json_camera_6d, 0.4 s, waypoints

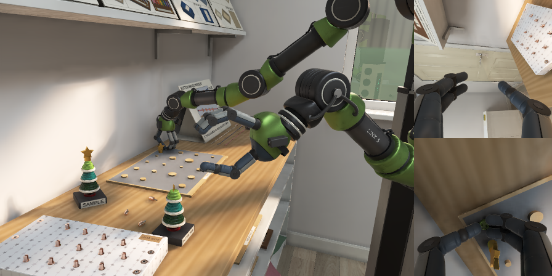R -182 49 1522, -3 96 26, 79 19 -59, 6, tips 0 -11 129, 12 13 131, -12 11 131. L 0 16 596, -96 16 -22, 9 95 29, 53, tips 0 35 145, 12 -35 146, -12 -35 146. Base. Camera 1265, 4 -96 -26
{"right": {"position": [-0.182, 0.049, 1.522], "rotation": [0.615, -0.187, 0.766, 0.788, 0.186, -0.587], "gripper": 0.006, "thumb": [0.000, -0.011, 0.129], "index": [0.012, 0.013, 0.131], "middle": [-0.012, 0.011, 0.131]}, "left": {"position": [0.000, 0.016, 0.596], "rotation": [-0.260, -0.262, 0.929, 0.090, 0.952, 0.294], "gripper": 0.053, "thumb": [0.000, 0.035, 0.145], "index": [0.012, -0.035, 0.146], "middle": [-0.012, -0.035, 0.146]}, "base": [0.000, 0.000, 0.000]}

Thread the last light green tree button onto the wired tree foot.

{"right": {"position": [-0.180, 0.018, 1.511], "rotation": [0.622, -0.186, 0.761, 0.782, 0.193, -0.592], "gripper": 0.000, "thumb": [0.000, -0.007, 0.127], "index": [0.012, 0.009, 0.129], "middle": [-0.012, 0.009, 0.129]}, "left": {"position": [0.000, 0.016, 0.596], "rotation": [-0.260, -0.263, 0.929, 0.090, 0.951, 0.295], "gripper": 0.053, "thumb": [0.000, 0.036, 0.145], "index": [0.012, -0.034, 0.146], "middle": [-0.012, -0.034, 0.146]}, "base": [0.000, 0.000, 0.000]}
